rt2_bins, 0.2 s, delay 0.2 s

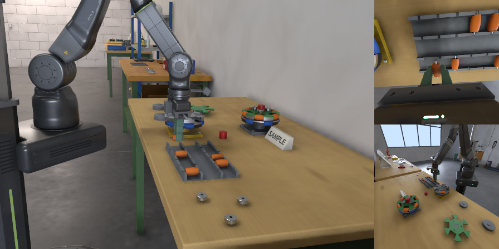R 240 -380 57, 0 0 -100, -63 -78 0, 21. Base. Camera -584 -1010 388, 78 56 -27, 59 -80 3

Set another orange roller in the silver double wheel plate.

0 153 150 141 129 127 143 219 128 128 128
